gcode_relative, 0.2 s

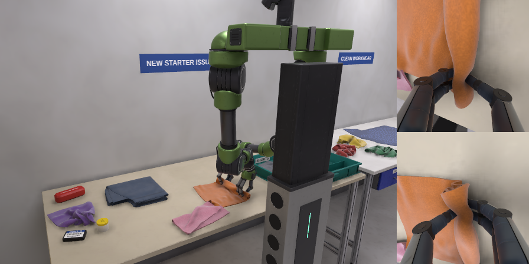R 506 -89 24, 0 21 -98, 0 -98 -21, 13, tips 0 -14 144, 12 15 146, -12 15 146. L 335 -102 25, 1 30 -96, 0 -96 -30, 8, tips 0 12 143, 12 -14 145, -12 -13 145. Base. Camera -797 876 815, 82 -49 -28, -51 -86 0

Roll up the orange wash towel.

T1 G91 G1 X-0.1 Y-0.3 Z2.0 A-0.7 B-0.1 C0.0 S0.0
T1 M100 (thumb) 0.0 0.9 -0.6
T1 M100 (index) 0.0 -1.3 -0.6
T1 M100 (middle) 0.0 -1.7 -0.4
T2 G91 G1 X0.0 Y-0.2 Z2.3 A-1.0 B0.1 C0.0 S0.0
